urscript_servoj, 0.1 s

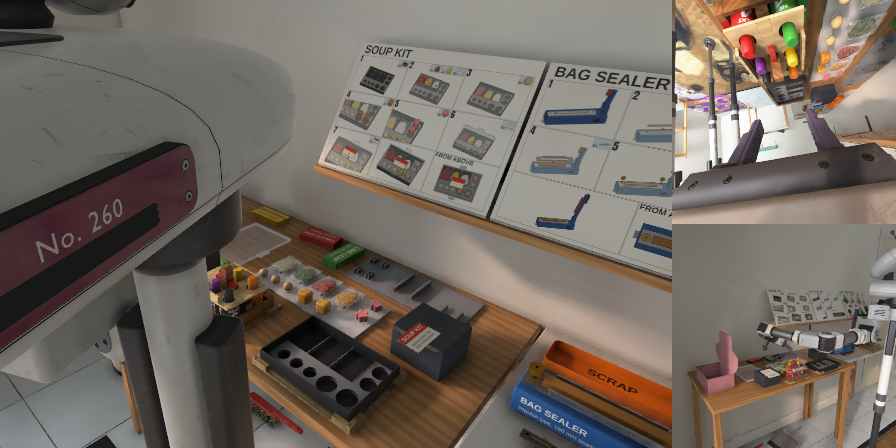R joints -71 89 86 75 41 108 100, 680 177 211, -33 -72 -61, 91 -42 1, 60. Torso joints 632. Base. Camera -123 -332 660, 87 23 -44, 28 -96 3
servoj([-1.2375, 1.5490, 1.5011, 1.3129, 0.7141, 1.8846, 1.7481])
rq_move(117)
set_torso([0.632])
set_base([0.000, 0.000, 0.0000])

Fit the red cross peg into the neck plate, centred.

halt
